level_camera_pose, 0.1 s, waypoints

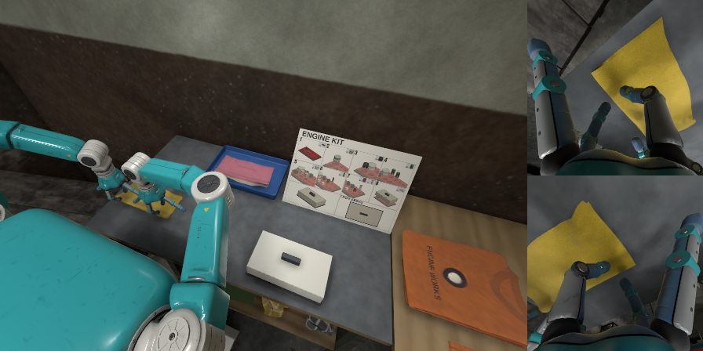R -364 734 525, 2 100 2, -19 2 -98, 23, tips 0 -18 123, 95 0 109, 0 18 123, -95 0 110. L -528 736 585, 1 100 3, 19 -4 98, 23, tips 0 18 123, 94 0 110, 0 -18 123, -95 0 110. Base. Camera 782, 2 72 69, 100 -3 0
R409683381502600502481502402023t500500500i500500500m500500500r500500500 L368684396501600503519496598023t500500500i500500500m500500500r500500500 B500500500

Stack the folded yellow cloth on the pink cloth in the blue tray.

R408686380501600502481503402023i501500499r499500499 L367686395501600503519497598023t500499499i502500498r499500499 B499500500
